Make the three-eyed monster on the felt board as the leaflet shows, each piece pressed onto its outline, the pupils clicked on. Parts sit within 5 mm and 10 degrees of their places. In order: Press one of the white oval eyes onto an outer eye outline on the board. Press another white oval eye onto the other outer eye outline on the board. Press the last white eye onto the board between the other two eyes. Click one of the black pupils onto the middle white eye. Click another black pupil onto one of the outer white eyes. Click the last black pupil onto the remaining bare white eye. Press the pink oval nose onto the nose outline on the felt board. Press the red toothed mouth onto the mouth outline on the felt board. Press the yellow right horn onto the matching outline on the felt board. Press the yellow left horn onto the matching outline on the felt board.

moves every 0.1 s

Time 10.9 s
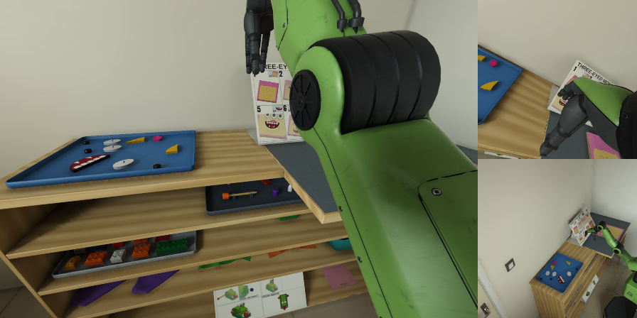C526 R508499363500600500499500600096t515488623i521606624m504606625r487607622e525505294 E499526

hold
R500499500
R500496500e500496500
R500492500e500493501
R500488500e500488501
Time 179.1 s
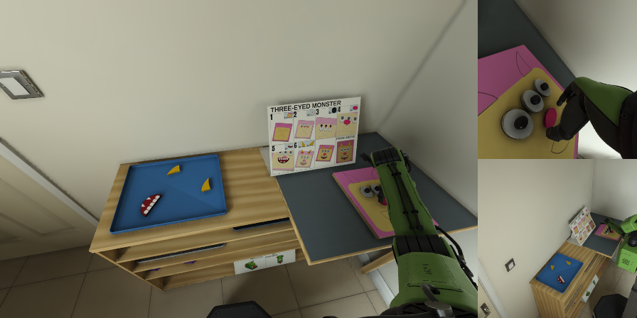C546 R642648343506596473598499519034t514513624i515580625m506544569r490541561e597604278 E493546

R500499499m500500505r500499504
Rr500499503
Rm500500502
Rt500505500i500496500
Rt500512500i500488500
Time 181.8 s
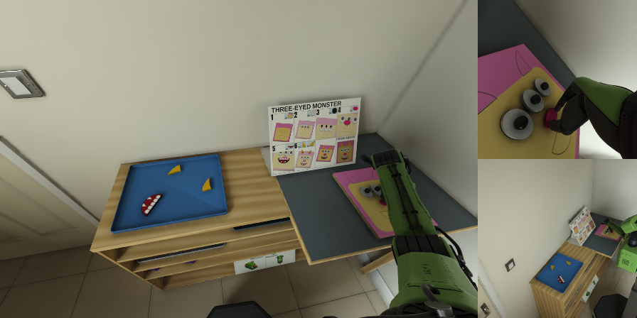C546 R644650343506596474598499519011t514527624i515563625m506544574r490540566e598604279 E493546

R502512497i500503500
R501511497t502497500i499508500
R500503498t503487500i500519500
R499494499t503477500i500528500
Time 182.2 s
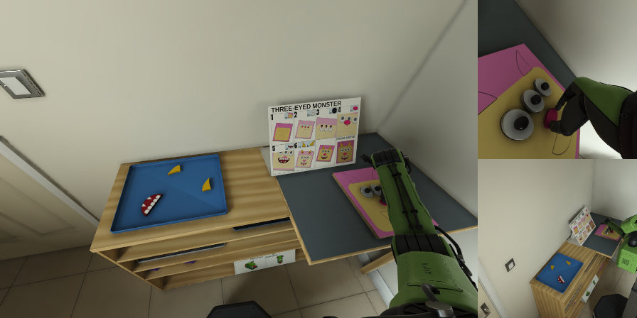C546 R643650343505596474598500519016t514526624i515571625m506544574r490540566e597604279 E493546

R499484500499500499500t503475500i500518500
R497475500500500498500t500489500i500504500
R491470505504495495500t499500500
R486470509508490492500t499504500
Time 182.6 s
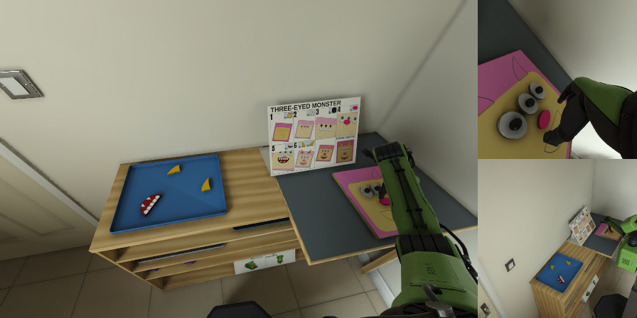C546 R642643343507596473598498519046t516504624i515587625m506544574r490540566e599603277 E493546

R482477511510488491500t499504500i500498500
R481483510511487492500
R480488509511486493500
R480492507512486493500
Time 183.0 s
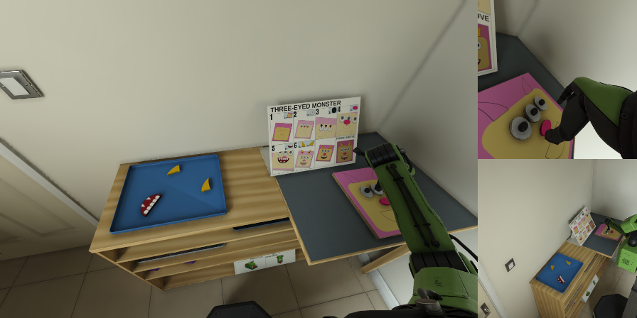C546 R634633348524597493591480537041t515509624i515585625m506544574r490540566e602605269 E493546

R481495506512486494500
R481496505511485495500
R480498504511485496500
R481499503511484497500
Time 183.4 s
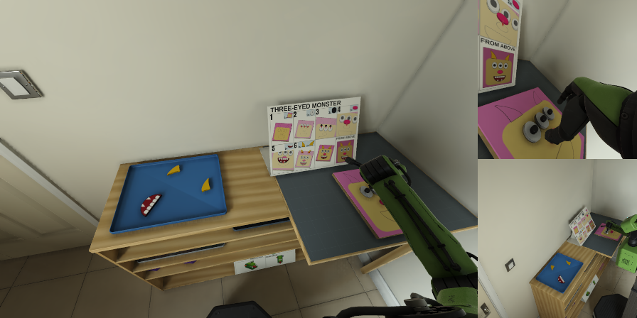C546 R627631351530594514579467551040t515509624i515585625m506544574r490540566e607604258 E493546

R482499502510484498500
R482499502509483499500
R481500502509482501500
R481499502508482502500
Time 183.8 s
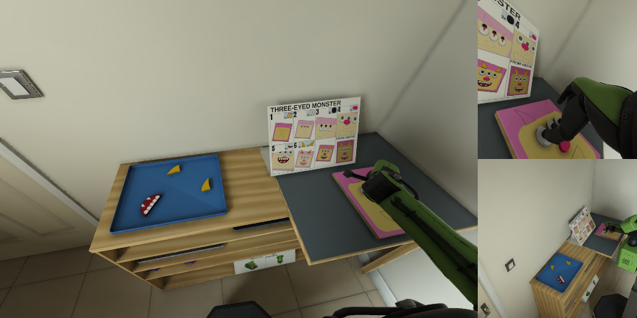C546 R619630352526590534565457563040t515509624i515585625m506544574r490540566e614596249 E493546

R481499503506482503500
R481498504504481504500
R481497504503481505500
R482495505501481505500
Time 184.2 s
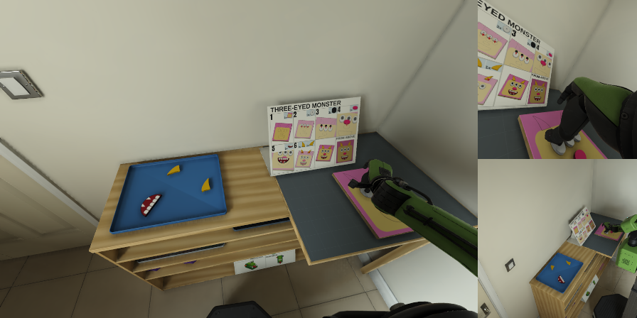C546 R611629354511588545549455575040t515509624i515585625m506544574r490540566e621581246 E493546

R482493506499481506500
R482491508498481506500
R481490509497482506500
R480489509495482507500
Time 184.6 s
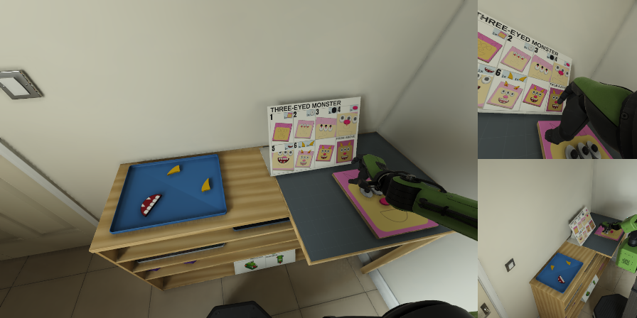C546 R603626357492589544530460586040t515509624i515585625m506544574r490540566e625562253 E493546

R480487509494482507500
R480485509493483506500
R480484508493483506500
R480482506492483506500
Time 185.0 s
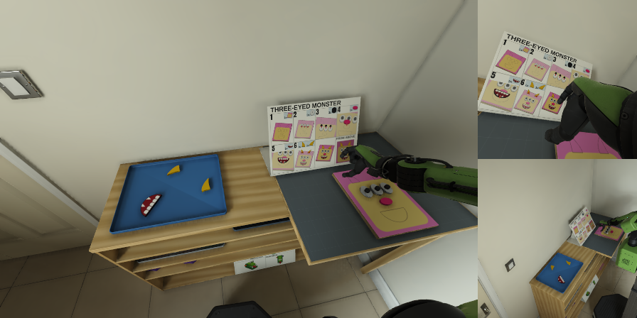C546 R594620360474591531511471595040t515509624i515585625m506544574r490540566e622545263 E493546

R481480504491484506500
R481478503490484506500
R481476500490484505500
R481474498490484505500
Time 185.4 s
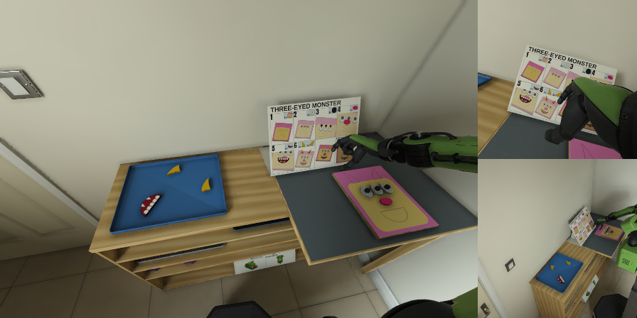C546 R586612361462592511491484598040t515509624i515585625m506544574r490540566e617532272 E493546

R481472495489485505500
R482473493489486504500
R486477493491489503500
R490483494494492502500
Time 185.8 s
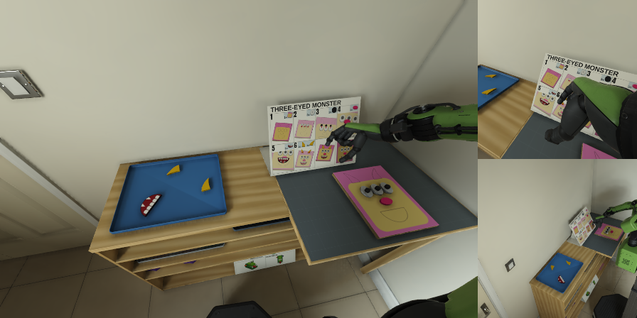C546 R578601358457590490472497596040t515509624i515585625m506544574r490540566e611523277 E493546

R495491496496496501500
hold
R500500499
hold
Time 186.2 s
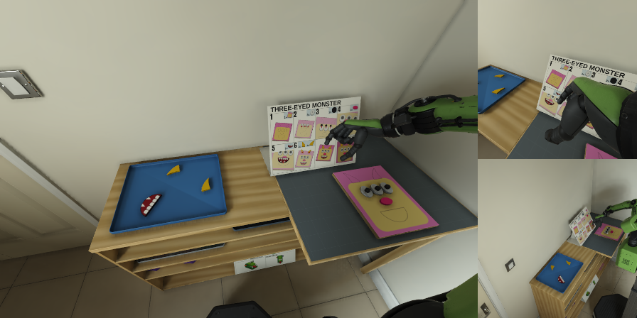C546 R577599356456589486469500595040t515509624i515585625m506544574r490540566e609521278 E493546

hold
B500500504
R499500500 B500500512
B500500523
R498499500 B500500534
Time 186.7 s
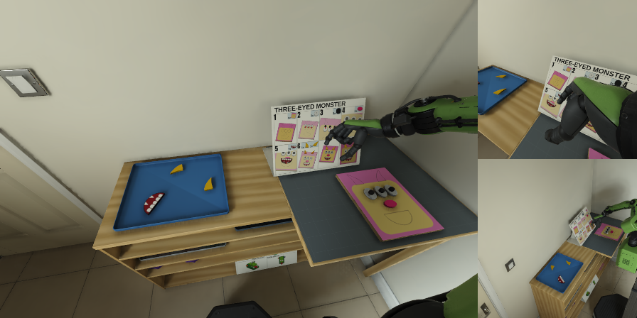C546 R577599356456589486469500595040t515509624i515585625m506544574r490540566e609521278 E493546

B500500543
B500500551
R499500500 B500500559
B500500566
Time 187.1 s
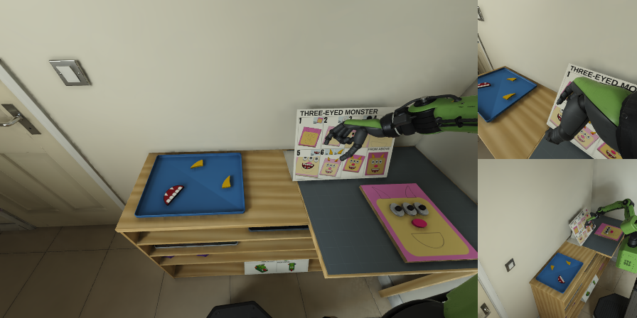C546 R577598356456589486469500595040t515509624i515585625m506544574r490540566e609521278 E493546

B500500572
R499500500 B500500577
B500500581
B500500584
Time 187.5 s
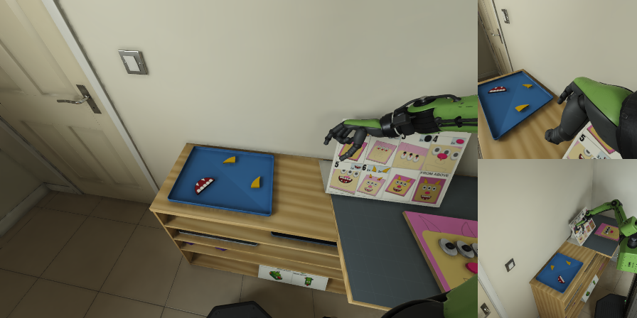C546 R577598356456589486469500595040t515509624i515585625m506544574r490540566e609521278 E493546

B500500586
B500500587
B500500586
B500500584
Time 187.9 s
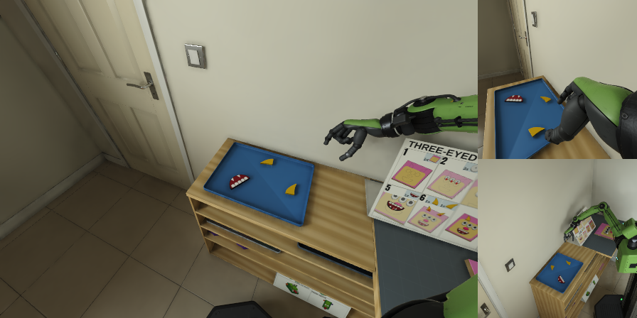C546 R577599356456589486469500595040t515509624i515585625m506544574r490540566e609521278 E493546

R499499499 B500500582
B500500579
B500500574
B500500567
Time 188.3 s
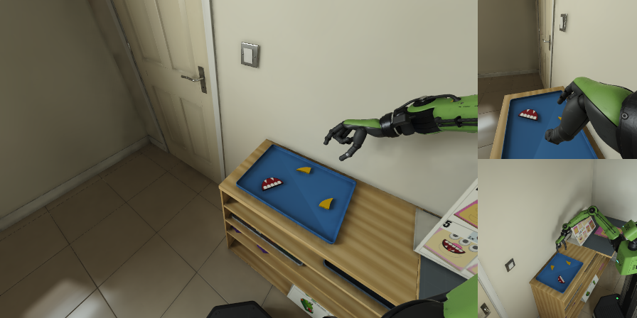C546 R576598356456589485469500595040t515509624i515585625m506544574r490540566e609521278 E493546

B500500560
R501500499 B500500552
B500500544
B500500535
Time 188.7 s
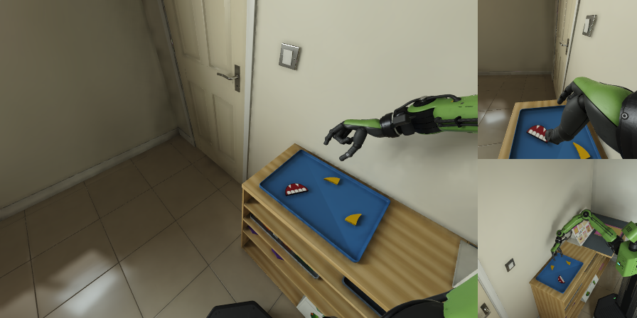C546 R577598356456589486469500595040t515509624i515585625m506544574r490540566e609521278 E493546

B500500526
R501500500 B500500516
hold
hold
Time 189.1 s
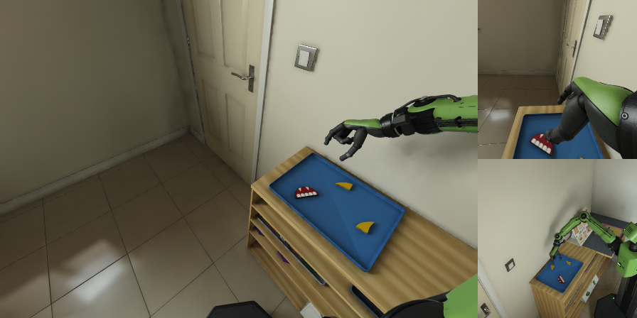C546 R577599356456589486469500595040t515509624i515585625m506544574r490540566e609521278 E493546

hold
hold
hold
hold
R500502500
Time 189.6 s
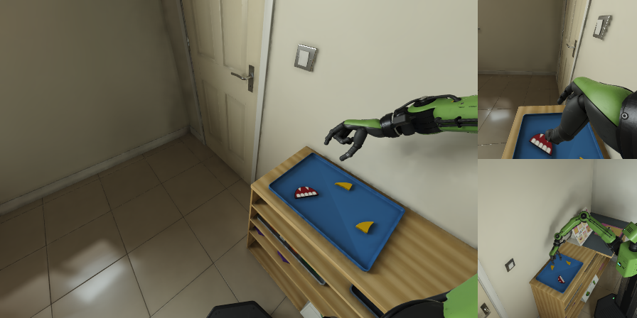C546 R577599356456589486469500595040t515509624i515585625m506544574r490540566e609521278 E493546

R500507500e500507500
R500514500e500514500
R500520500e500520500
R500524501e500522500
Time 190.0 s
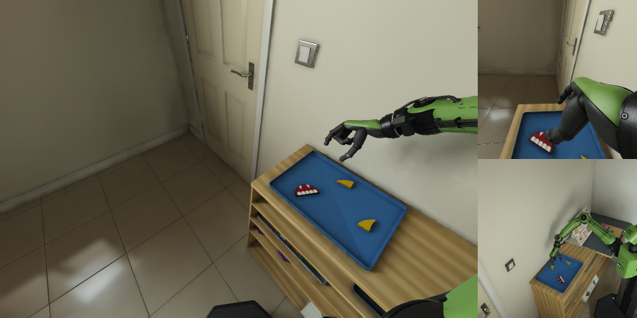C546 R577599356456589486469500595040t515509624i515585625m506544574r490540566e609521278 E493546

R499528500e500524501
R499526500e500524500
R500524501e500524500
R500524501e500524500
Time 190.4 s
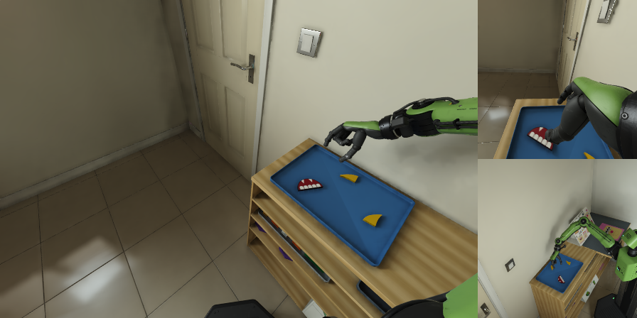C546 R577600356457589486469500595040t515509624i515585625m506544574r490540566e609522278 E493546

R500524501e500523500
R499524501e500523500
R499524501e500523500
R499524501e500524500
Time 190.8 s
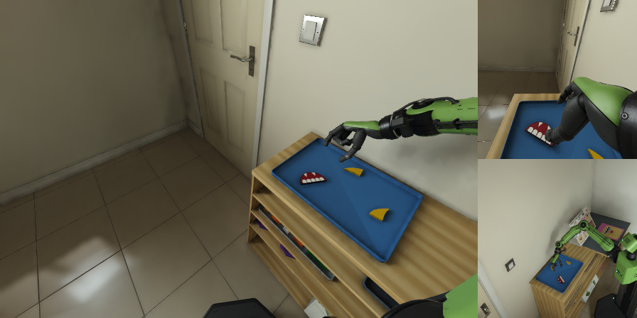C546 R577600356457589486469500595040t515509624i515585625m506544574r490540566e609521278 E493546

R500524501e500524500
R500524501e500524500
R500520500e500522500
R500514500e499518499
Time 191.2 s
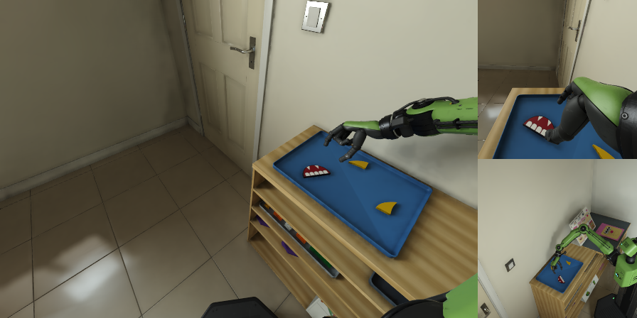C546 R577600356457589486469500595040t515509624i515585625m506544574r490540566e609522278 E493546

R500507501e499509500
hold
R499500500
hold
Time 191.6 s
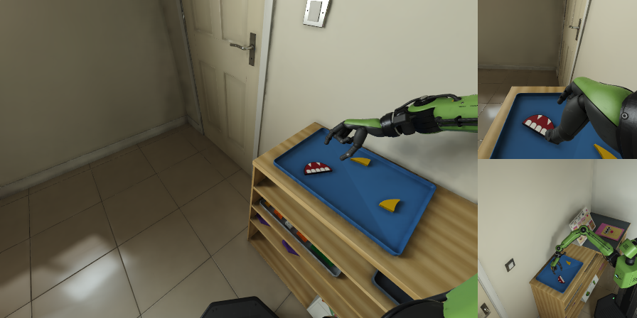C546 R577598357457589486469500595040t515509624i515585625m506544574r490540566e609521278 E493546

hold
R500506499500501499500
R500512499501502498500
R500516499501502498500
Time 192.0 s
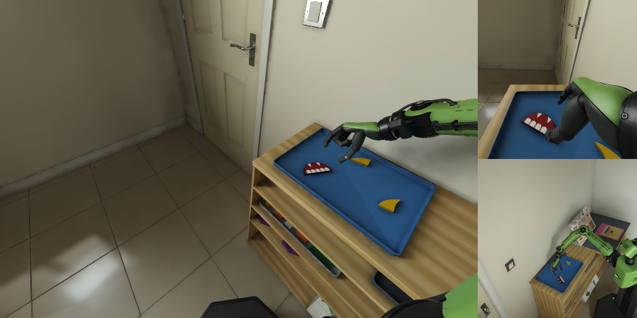C546 R577602356458590487471500596040t515509624i515585625m506544574r490540566e609522278 E493546

R499514499501502498500
R499510500
hold
R500500500500500499500
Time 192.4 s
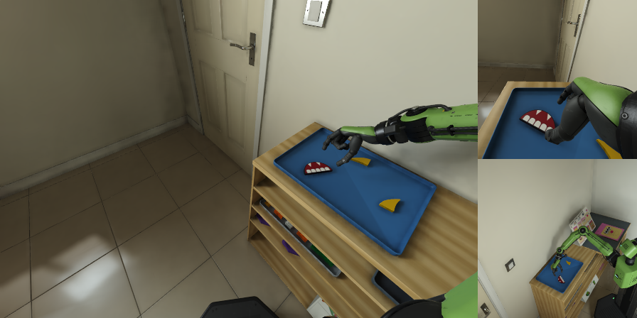C546 R577605356459590488472500596040t515509624i515585625m506544574r490540566e610522279 E493546

hold
R499501500
R493504500501501499500
R487507499502502497500
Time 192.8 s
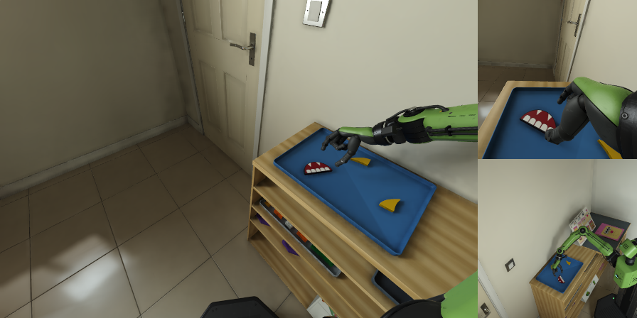C546 R575606356460591489472499596040t515509624i515585625m506544574r490540566e609522279 E493546

R479513498502503494500
R476518496503504492500
R482519495503504492500
R490518496502504493500
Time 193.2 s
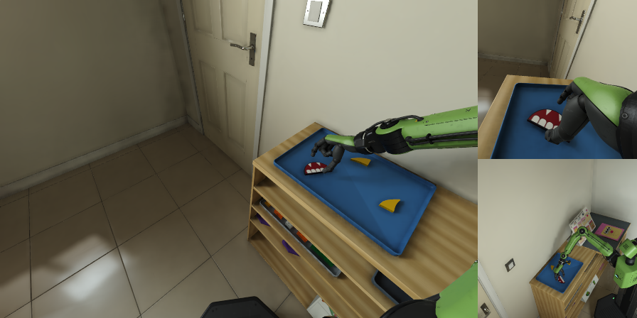C546 R568613355469595494477498597040t515509624i515585625m506544574r490540566e606520282 E493546

R497516498500504494500
R498514500499503496500
R499508501499502497500
hold
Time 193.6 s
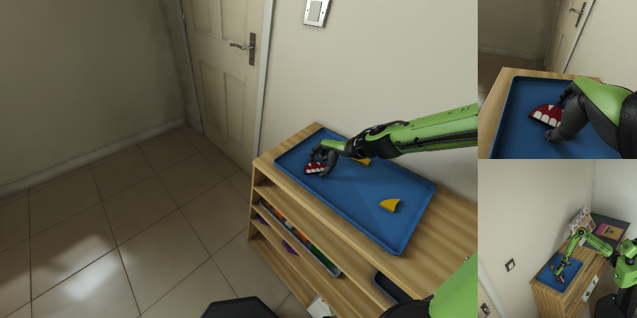C546 R567617355475597494481501598041t515508624i515585625m506544574r490540566e603520286 E493546

hold
hold
R500500499t500504500i500495500
R500500499500500501500t500505500i500494500
Ri500494500
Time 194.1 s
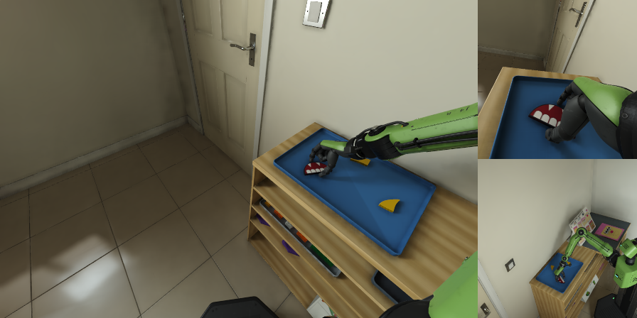C546 R567617355474596494481501598036t515511624i515580625m506544574r490540566e603519286 E493546

Rt500504500i500495500
Rt500504500i500495500
Rt500504500i500495500
R500501499t500504500i500496500
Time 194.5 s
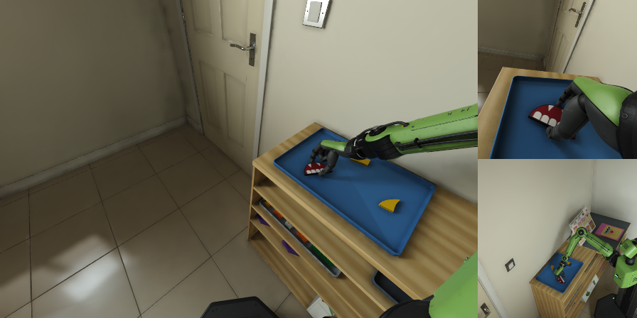C546 R567617355474596494481501598030t515514624i515576625m506544574r490540566e603519286 E493546

Rt500499500i500501500
Rt500504500i500497500m500500499r500500499
R500500500t500505500i501494500m500500497r500500497
Rt500506500
Ri501493499m500500497r500500497
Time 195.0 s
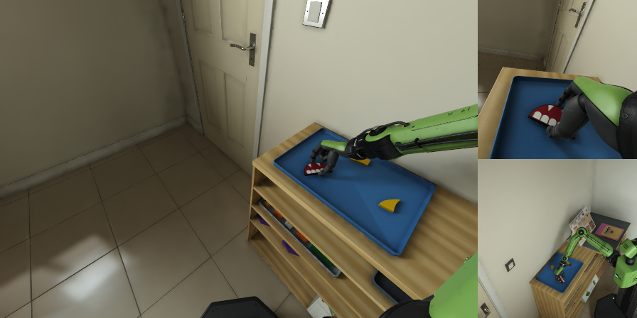C546 R567617355474596495481500598029t515515624i515575626m506544572r490540563e604520286 E493546

Rt500507499m500500497r500500497
R500499499501499501500m500500497
R500493499501498503500i500494499m500500497r500501498
R501486501501497505500
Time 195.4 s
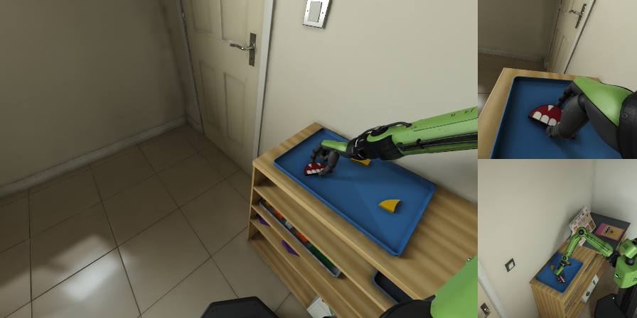C546 R567616354472596495480500598029t515516624i515574625m506544568r490541560e605520285 E493546

R500476504501495506500
R499470505500494506500
R500475502500495506500
R502486497499496506500
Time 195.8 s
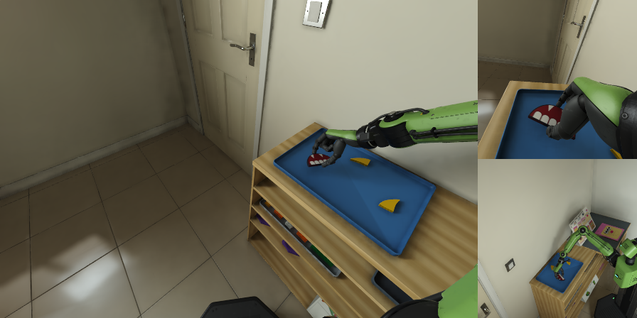C546 R567606356465593493473497596029t515515624i515574625m506544567r490541560e607518281 E493546

hold
R501499498499499502500
hold
hold
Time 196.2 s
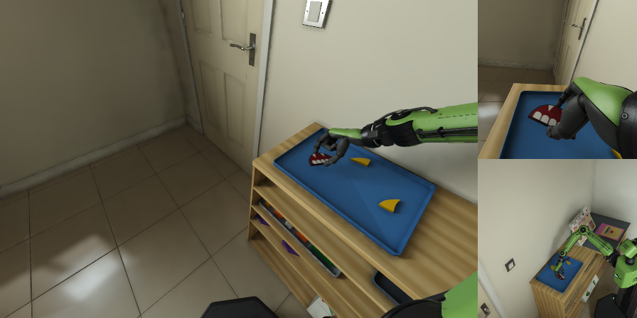C546 R568605355462592491471497596029t515515624i515574625m506544567r490541560e608520279 E493546

hold
R500498500
R500493500e500493500
R500486500e500486500
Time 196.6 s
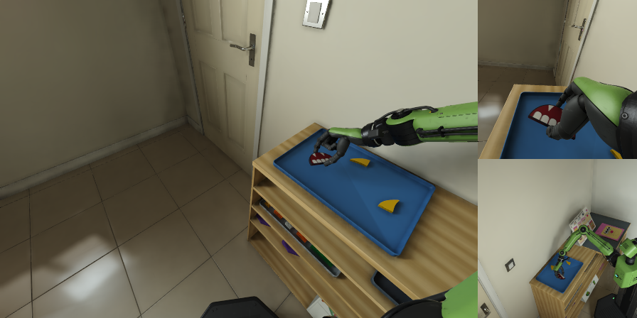C546 R567605355461592491471497596029t515515624i515574625m506544567r490541560e608519279 E493546

R500481500e500480500
R500478499e500479500
R500474500e500476499
R500470500e500475499
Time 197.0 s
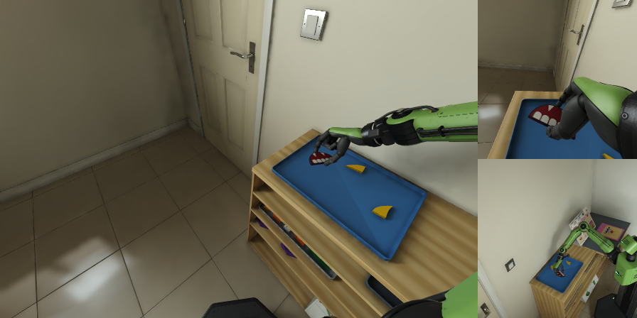C546 R568604355461592491471497596029t515515624i515574625m506544567r490541560e608521279 E493546

R500473499e500475500
R500475499e500476500
R500477499e500477500
R500475499e500476500
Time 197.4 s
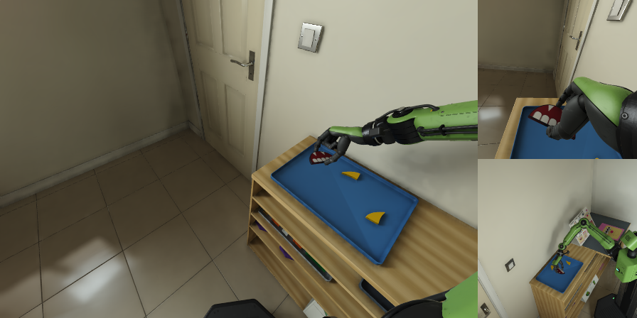C546 R568604355461592491471497596029t515515624i515574625m506544567r490541560e608520279 E493546

R500475498500500499500e500476500
R500475499e500476500
R500476499e500477500
R500475499e500476500
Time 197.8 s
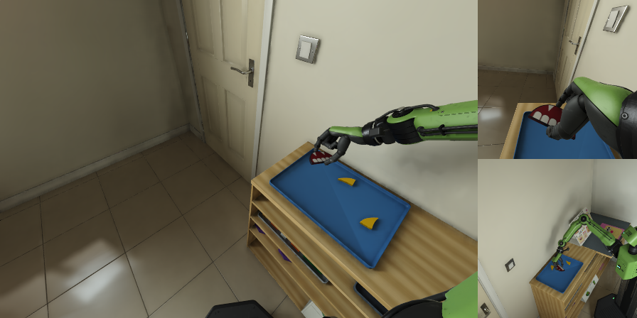C546 R567604355461592491471497596029t515515624i515574625m506544567r490541560e608520279 E493546

R500475499e500477500
R500475499e500477500
R500475499e500477500
R500476499e500477500
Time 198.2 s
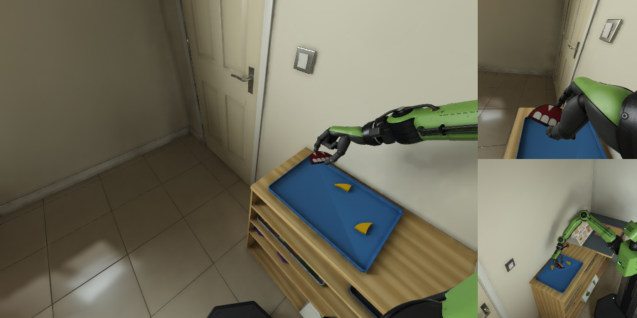C546 R567604355461592491471497596029t515515624i515574625m506544567r490541560e608520279 E493546

R500476499e500477500
R500476499e500477500
R500476499e500477500
R500479499e501478500
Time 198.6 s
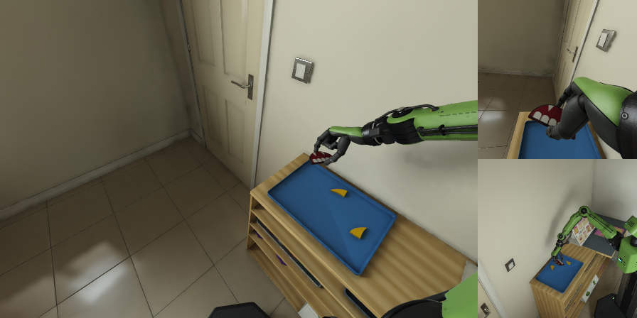C546 R568604355461592491471497596029t515515624i515574625m506544567r490541560e608519279 E493546

R500485499e501482500
R500491499e501489500
hold
hold
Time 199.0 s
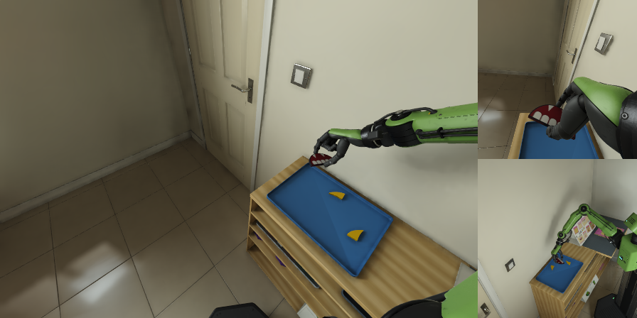C546 R568605355462592491471497596029t515515624i515574625m506544567r490541560e608520279 E493546

hold
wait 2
B500500498
B500500491
B500500481
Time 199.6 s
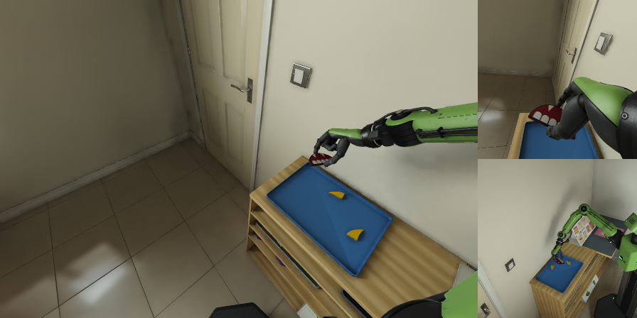C546 R568605355462592491471497596029t515515624i515574625m506544567r490541560e608520279 E493546

B500500470
B500500460
R501499500 B500500451
B500500444
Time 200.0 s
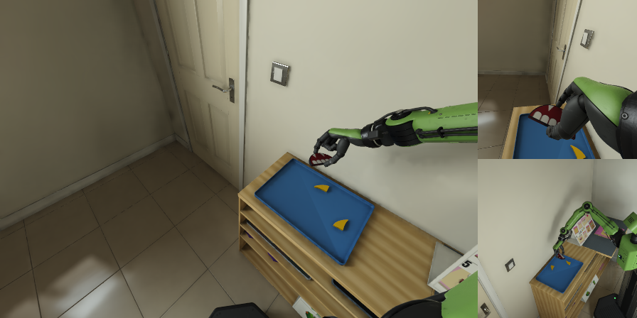C546 R568605355462592491471497596028t515515624i515574625m506544567r490541560e608520279 E493546

B500500437
R500500500 B500500430
B500500424
B500500420
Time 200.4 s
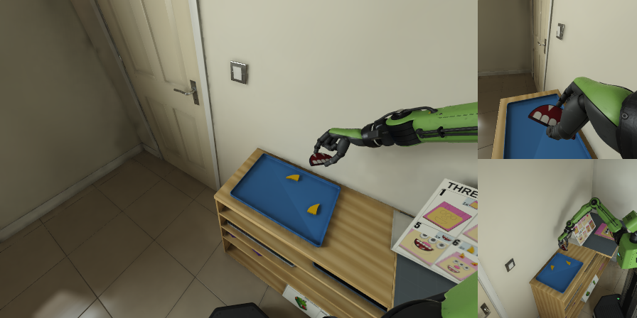C546 R568605355462592491471497596028t515516624i515574625m506544567r490541560e608520279 E493546

R500500499 B500500417
B500500414
B500500414
R500499500 B500500414
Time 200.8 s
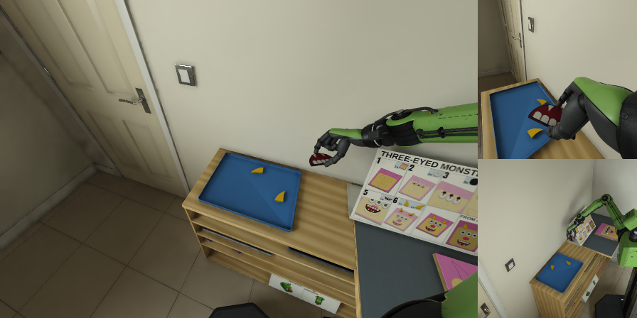C546 R568605355462592491471497596028t515516624i515574625m506544567r490541560e608520279 E493546

B500500416
B500500418
B500500422
R499500500 B500500427
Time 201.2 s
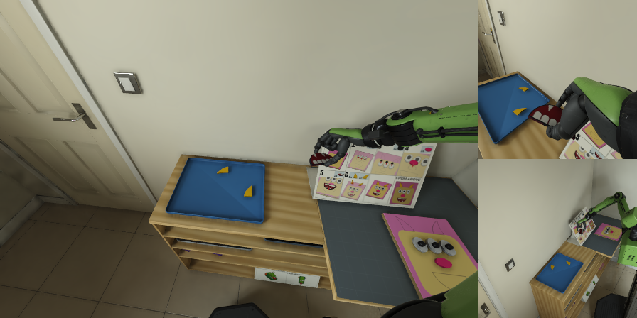C546 R568605355462592491471497596028t515516624i515574625m506544567r490541560e608520279 E493546

B500500433
B500500441
B500500449
B500500457
